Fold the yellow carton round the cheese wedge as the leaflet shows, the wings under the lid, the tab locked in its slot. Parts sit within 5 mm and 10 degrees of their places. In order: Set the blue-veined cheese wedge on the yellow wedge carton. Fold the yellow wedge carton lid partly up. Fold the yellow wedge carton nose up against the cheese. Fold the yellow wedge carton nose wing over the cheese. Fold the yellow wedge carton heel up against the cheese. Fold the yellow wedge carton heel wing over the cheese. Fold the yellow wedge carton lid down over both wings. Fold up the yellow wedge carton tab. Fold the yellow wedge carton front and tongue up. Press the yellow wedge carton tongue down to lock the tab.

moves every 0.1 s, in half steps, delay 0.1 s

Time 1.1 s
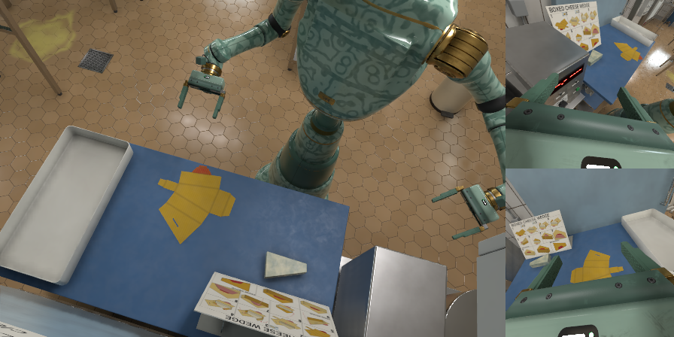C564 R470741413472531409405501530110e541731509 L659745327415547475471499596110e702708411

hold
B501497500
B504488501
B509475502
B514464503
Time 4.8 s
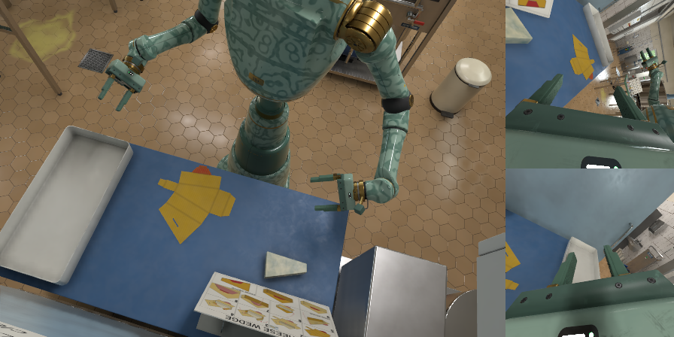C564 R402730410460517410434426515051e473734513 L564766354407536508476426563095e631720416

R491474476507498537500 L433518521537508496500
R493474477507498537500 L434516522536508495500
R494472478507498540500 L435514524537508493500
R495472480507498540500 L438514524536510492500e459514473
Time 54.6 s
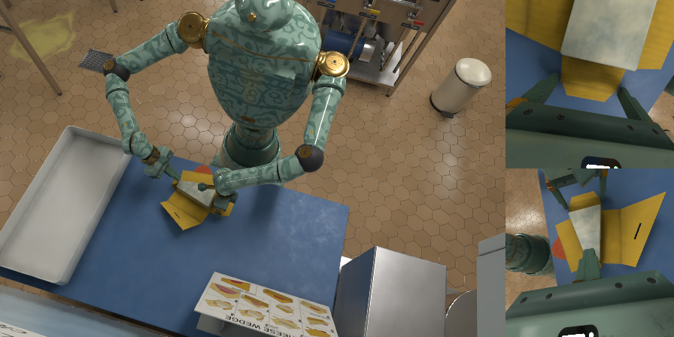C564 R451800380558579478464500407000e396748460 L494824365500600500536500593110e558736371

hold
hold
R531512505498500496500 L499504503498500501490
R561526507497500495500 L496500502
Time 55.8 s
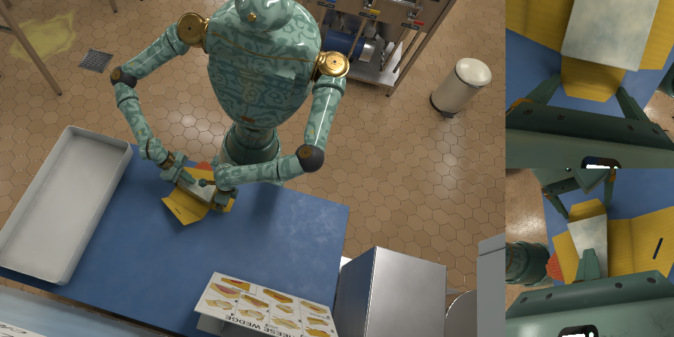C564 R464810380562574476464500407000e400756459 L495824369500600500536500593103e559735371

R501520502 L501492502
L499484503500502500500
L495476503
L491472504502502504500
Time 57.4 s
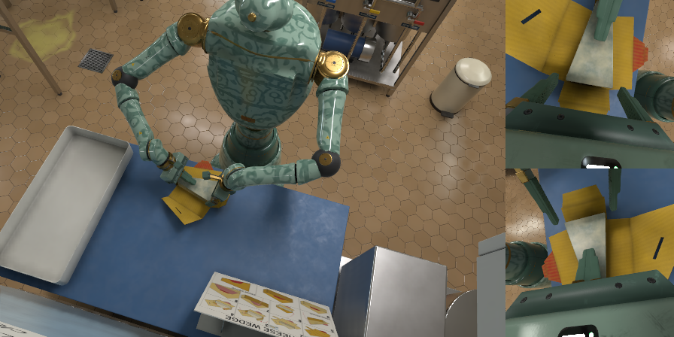C564 R464812381563574476464499407000e401757459 L483814375462591515537500593110e573740370

L533492485500500496500
L562486473498500492500
L570498469497500493500
L563514475497500495500
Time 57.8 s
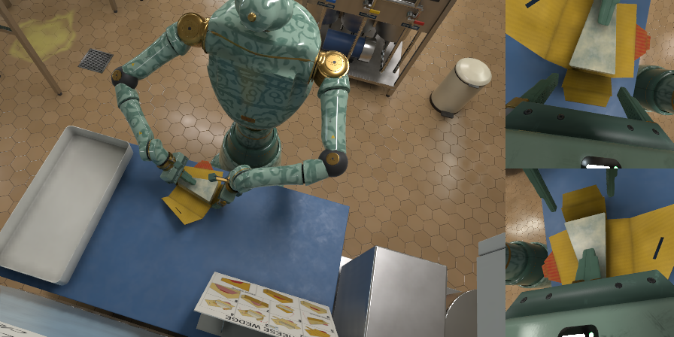C564 R464812381563574476464499407000e401757459 L492812371465593514537500593110e578738369

L558524477
L553524477500500496500
L533516486
L513506494499500498500
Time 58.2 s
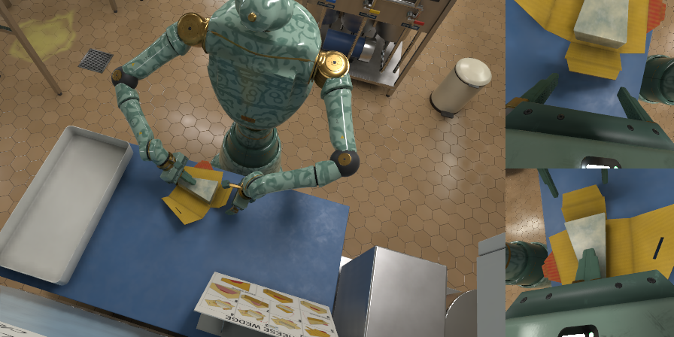C564 R464812381563574476464499407000e401757459 L503816367468594513537500593110e587738369

hold
L500500500499500498460
L500500500500500500460
L499500498500500500460
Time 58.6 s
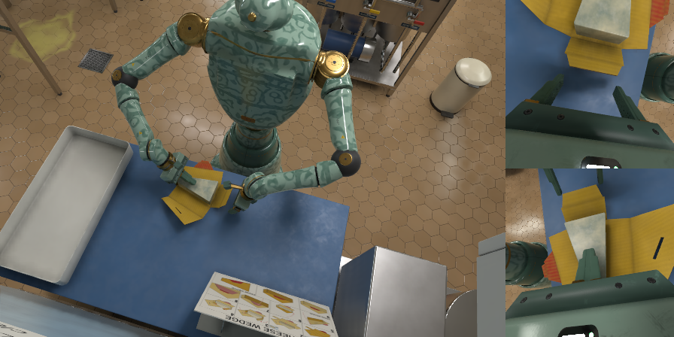C564 R464812381563574476464499407000e401757459 L504817367469594513537500593077e588738369

L499500498500500500460
L498500501500500500460
L498500501500500500470
hold
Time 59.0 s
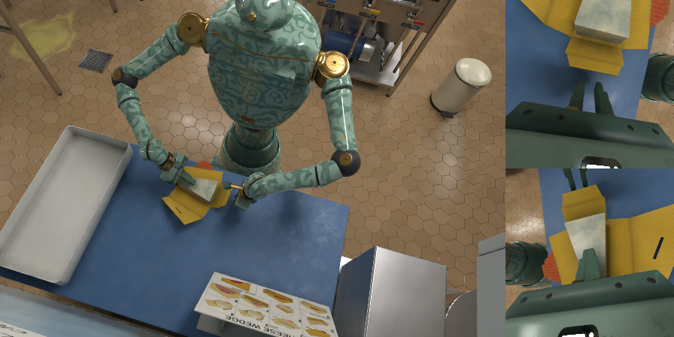C564 R464812381563574476464499407000e401757459 L504817367468594513537500593004e588738369

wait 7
L501500497
hold
L499500498
hold
hold
L482498509500498500500
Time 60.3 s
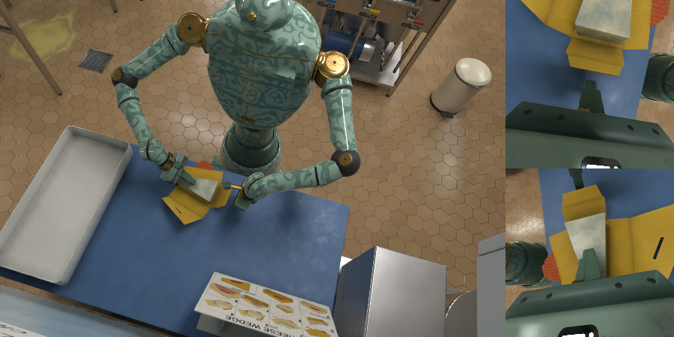C564 R464812381563574476464499407000e401757459 L504817366468594513537500593000e588738369

L465494514
L461488516500498500500
L466480512
L465472514
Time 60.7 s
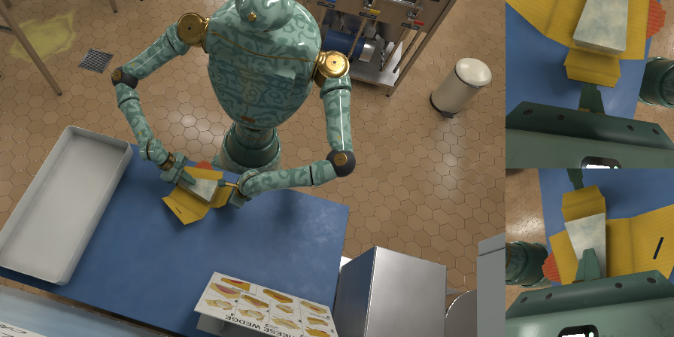C564 R464812381563574476464499407000e401757459 L498815368468594512536500593000e583738369

L456468519
L451474519
L451482519
L455494517
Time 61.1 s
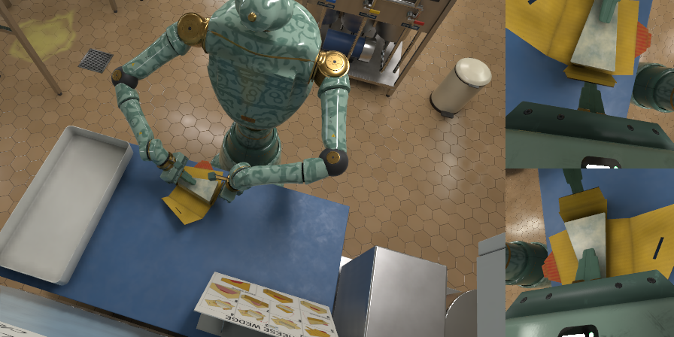C564 R464812381563574476464499407000e401757459 L490810372468594512535500594000e576735368

L460502514
L474510510
L486512507
L495512503
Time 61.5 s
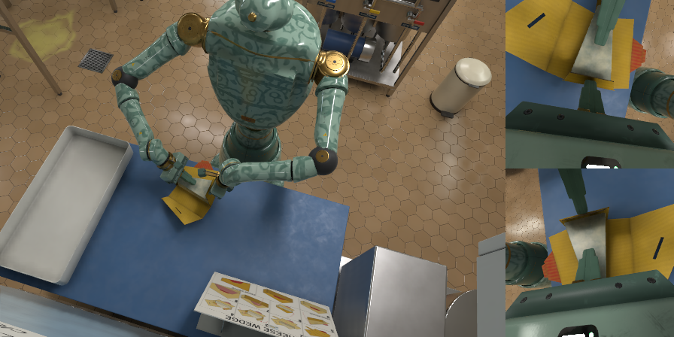C564 R464812381563574476464499407000e401757459 L482810375468594512535500594000e569736369

R497506499503502501500 L500510500
R488478484503506501500 L504510498
R475446465501510502500 L505512497
R458436444498510501500 L511512495
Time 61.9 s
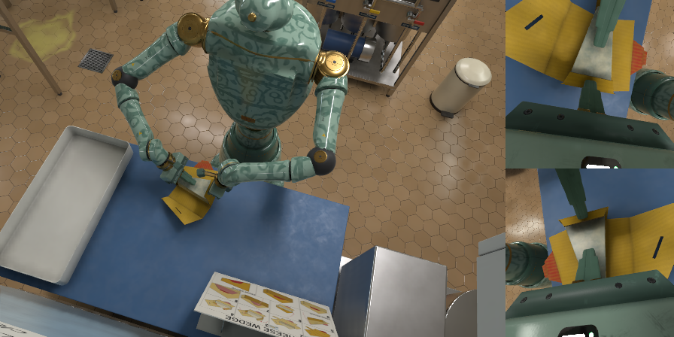C564 R463811380562574475463501407000e401756459 L481811375468594512536500593000e568737369

R450452431500510500500 L516512492
R445476420500512500500 L514512493
R441496417500512500500 L509512496
R444524423500512500500
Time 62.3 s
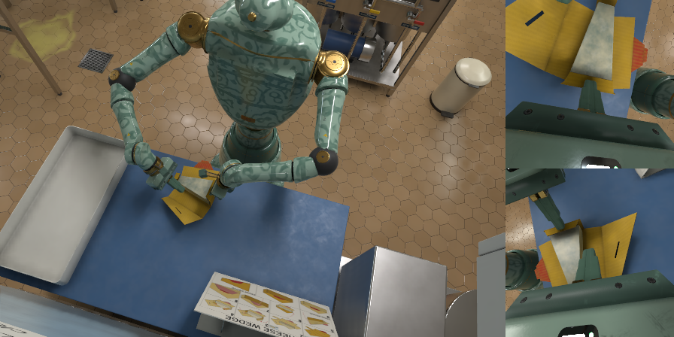C564 R453801366560574470456500410000e401752452 L483811374467594512536500593000e570737369

R448548432500512500500
R463572449499512503500 L502512499
R476582467499512503500
R489560485
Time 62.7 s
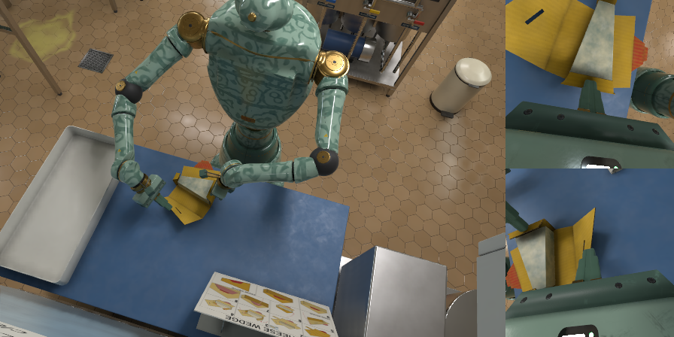C564 R443809352558574466449501414000e409754442 L483811374468594512536500593000e570737369

hold
R504512505
hold
hold
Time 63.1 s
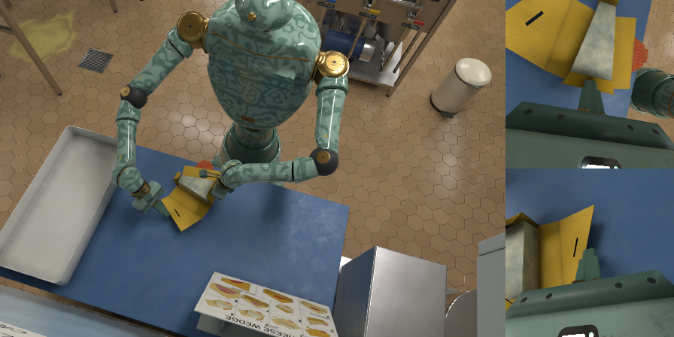C564 R441816350556574463446499416000e412757440 L483811374468594512536500593000e570737369

hold
R500506496502500499500
R495504489
R495500489
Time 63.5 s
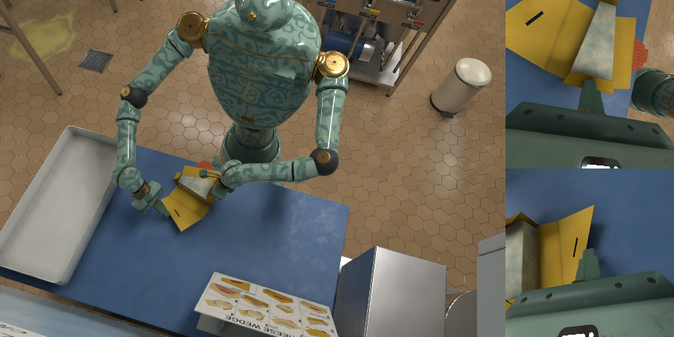C564 R441816349556574463445500416000e412757440 L483811374468594512536500593000e570737369

hold
hold
hold
hold
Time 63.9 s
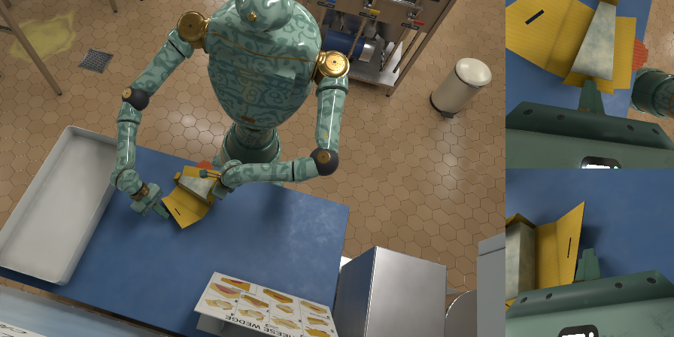C564 R440816348556574464445500416000e413757438 L483811374468594512536500593000e570737369

R502508504 L502510499
R506512508500502500500 L502508499
R513504518
R519490531
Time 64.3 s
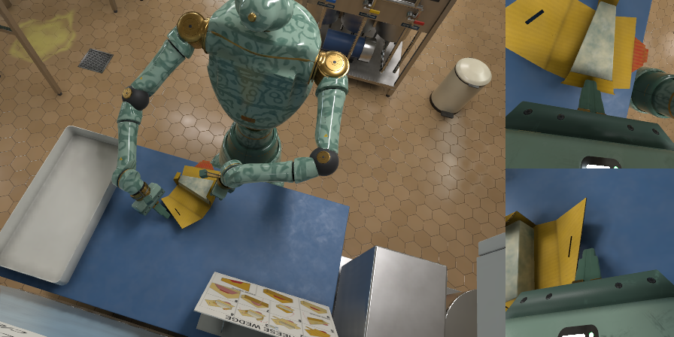C564 R441818349556574463445500417000e413757439 L483811374468594512536500593000e570737369

R529482544
R536478554
R535470550
R528464540
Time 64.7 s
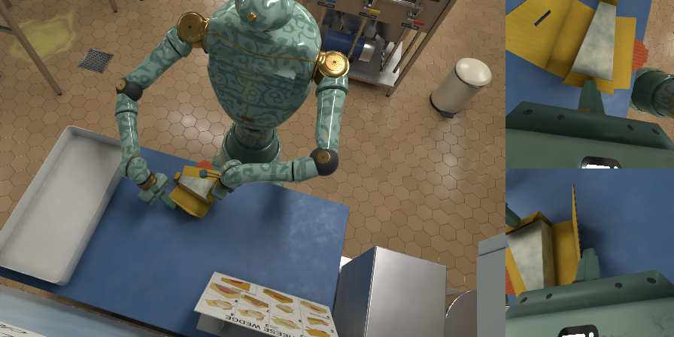C564 R447813358555574462444499417000e406757448 L483811374468594512536500593000e570737369

R527462538
R528466540
R530476541 L505508497
R528486540 L509508496
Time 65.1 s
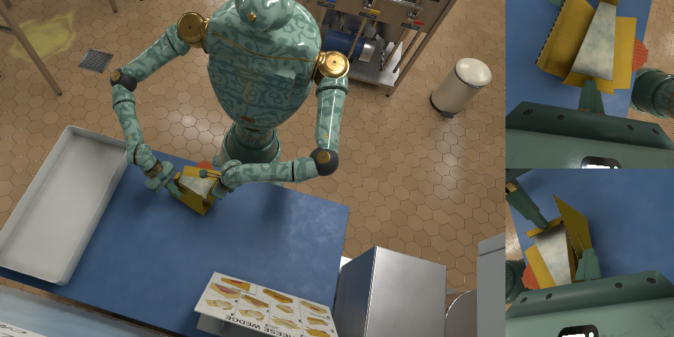C564 R452806367555574462444499417000e401755455 L483811374468594512536500593000e570737369

R526494536502498499500 L513508494
R524502533 L513508494
R520506528 L511508495
R516508524 L507506497
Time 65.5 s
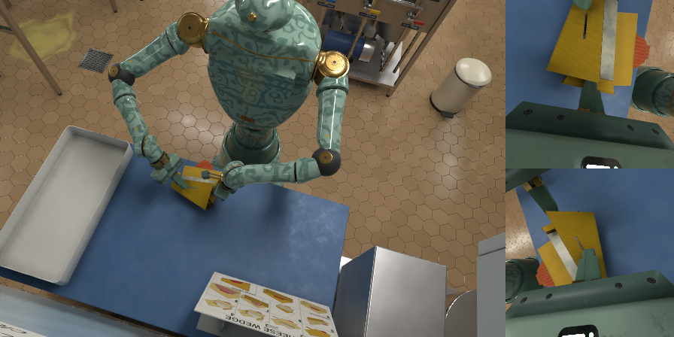C564 R457805374555575463445500417000e399754460 L486811373468594512536500593000e572737369

R512510516 L505506497
R509510514
R506506508
hold
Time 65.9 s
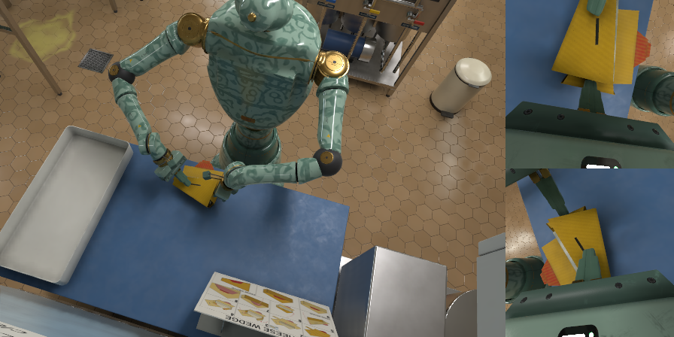C564 R459807377556574463445500417000e398755462 L486811373468594512536500593000e573737369

hold
hold
hold
R506504508 L502504499
R512506516 L504506498
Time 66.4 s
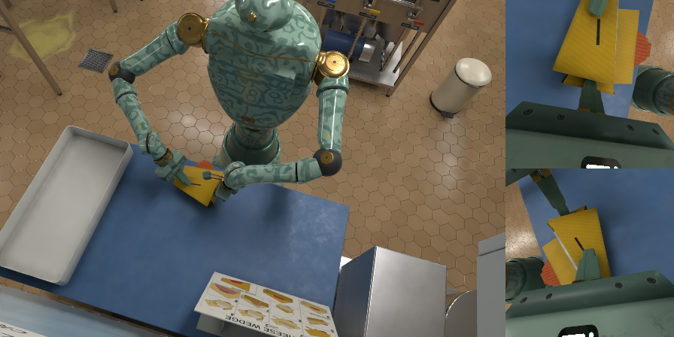C564 R460807377556574463445500417000e398755462 L487811373468594512535500593000e573737369

R513508518
R511508515
R506506508
hold
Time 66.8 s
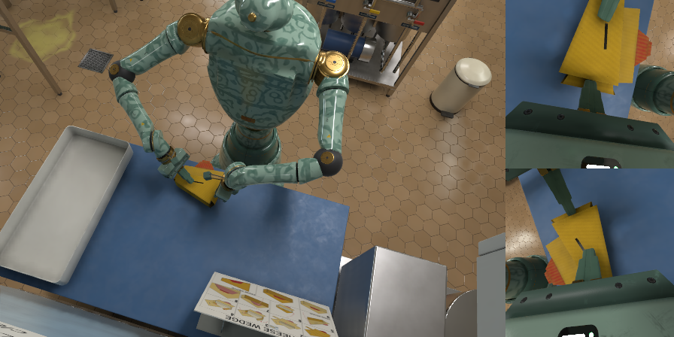C564 R462808381556574463445500417000e398755464 L487812373468594512535500593000e573737369

hold
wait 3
R501500502
hold
L502502499502500504500
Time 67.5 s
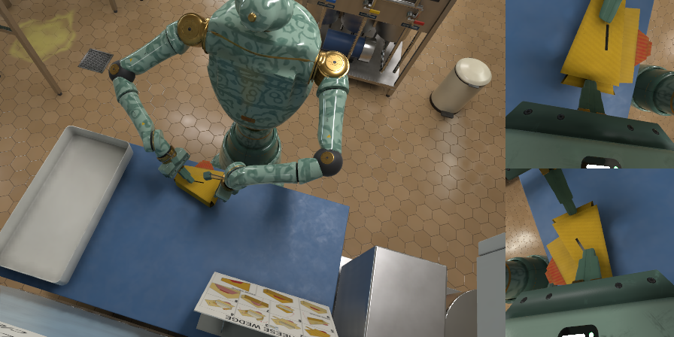C564 R462808381556574463445500416000e398755464 L487812373468594512535500593000e573737369

L511494495505502515500
L523488492511504528500
L530500488514504535500
L528518489514502535500
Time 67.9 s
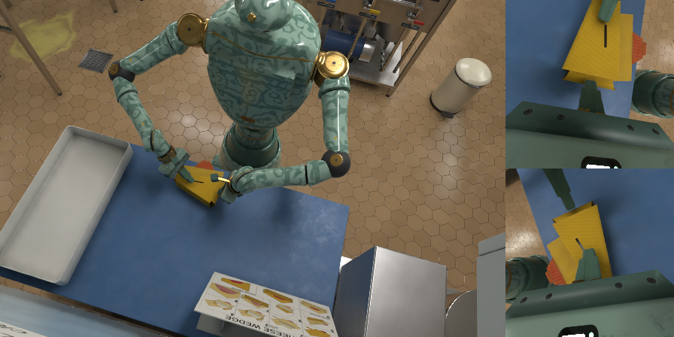C564 R462808381556574463445500416000e398755464 L490810372456588518537500593000e581739369

L514528493513500532500
L500526500511500528500
L486516507506500517500
L476506511
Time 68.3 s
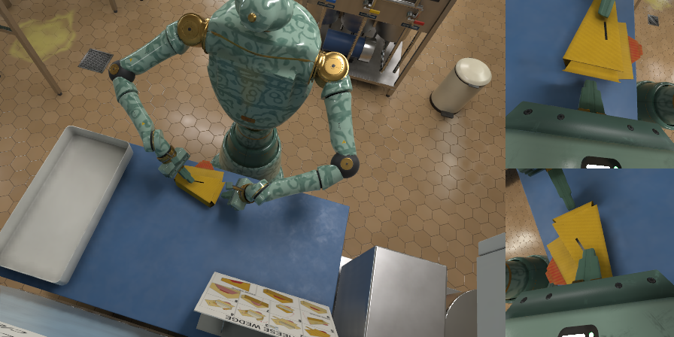C564 R462808381556574463445500416000e398755464 L492816371439575525538500593000e592750374

L470498512501498502500
L474498510
L493488503
L508476498
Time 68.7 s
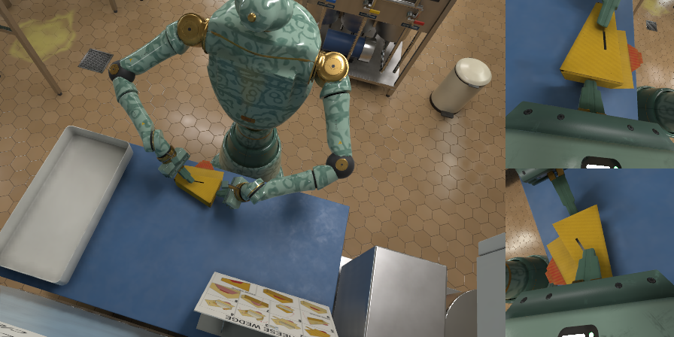C564 R462808381556574463445500416000e398755464 L486815373438574525537500593000e589752374

L500460500
L479454508
L442470514
L421492515
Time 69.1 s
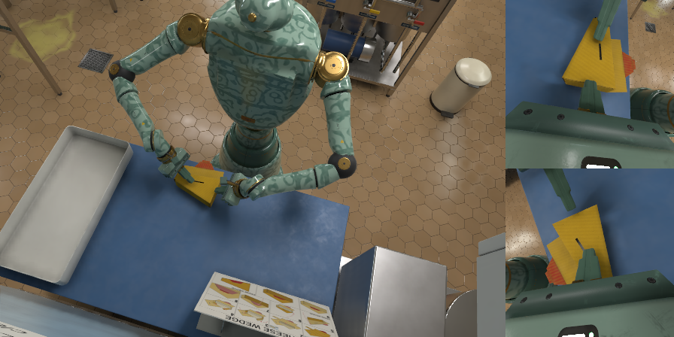C564 R462808381556574463445500416000e398755464 L485808373438574525537500593000e589749373

L440514513
L479524508
L502520504
hold
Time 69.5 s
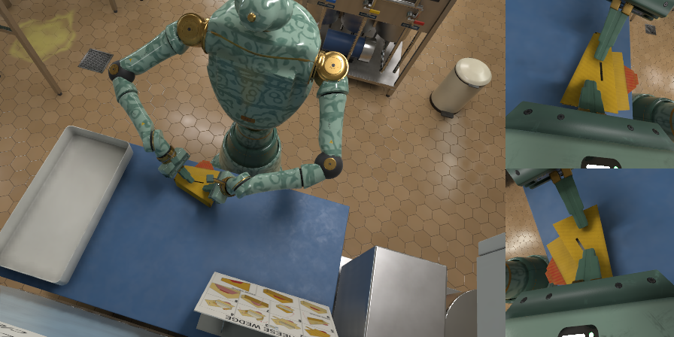C564 R462808381556574463445500416000e398755464 L474809375437574525537500593000e578750373

hold
hold
hold
R472484511500494500500
R444470522500486500500
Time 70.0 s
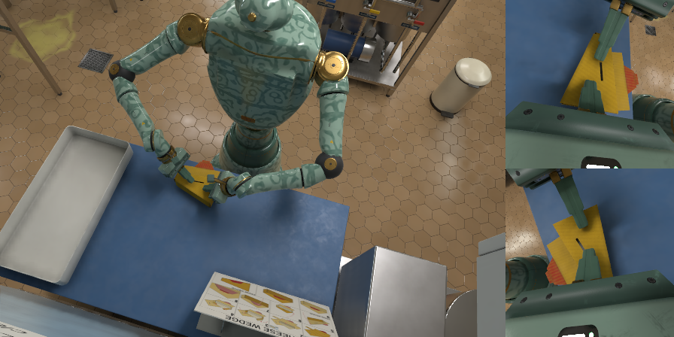C564 R462808381556574464445500416000e398755464 L474809375437573525537500593000e579751373

R425478529500480500500
R422498532500480500500
R425520533500480500500
R435538531500482500500
